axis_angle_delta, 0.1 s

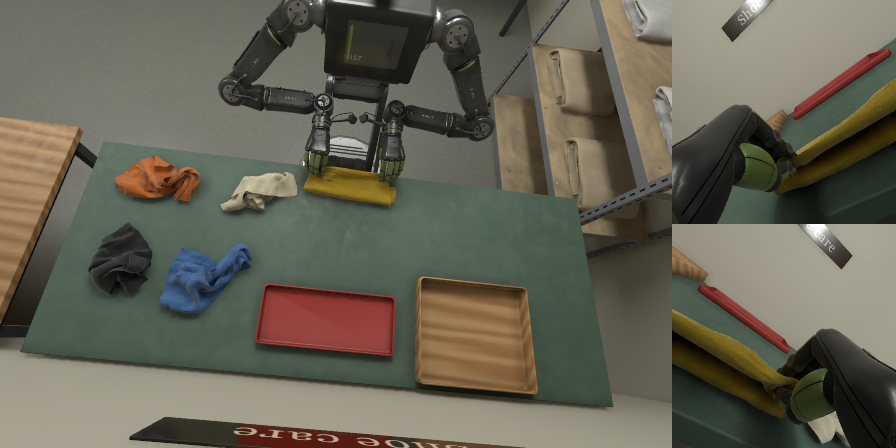R 377 -114 50, 65 0 -76, 76 1 65, 0, tips 14 36 122, 21 46 124, 3 44 124, -12 47 122, -27 49 109. L 371 96 54, 65 1 -76, -76 -1 -65, 0, tips 14 -38 124, 22 -48 125, 4 -46 125, -12 -47 122, -27 -49 110. Base. Camera 899 -91 1005, -34 4 -94, -9 99 8

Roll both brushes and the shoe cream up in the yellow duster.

right position: -0.9 0.0 -0.3; rotation: 0.06 -1.00 0.00 4.7; thumb: 0.5 2.9 -1.5; index: -0.3 -2.0 -1.1; middle: 0.2 -0.8 -0.5; ring: 0.0 0.0 0.0; little: 0.0 0.0 0.0
left position: -1.1 0.1 -0.4; rotation: -0.03 -1.00 0.00 4.4; thumb: 0.6 -3.9 -2.2; index: -0.4 2.2 -1.1; middle: 0.1 1.0 -0.5; ring: 0.0 0.0 0.0; little: 0.0 0.0 0.0
base: 0.0 0.0 0.0
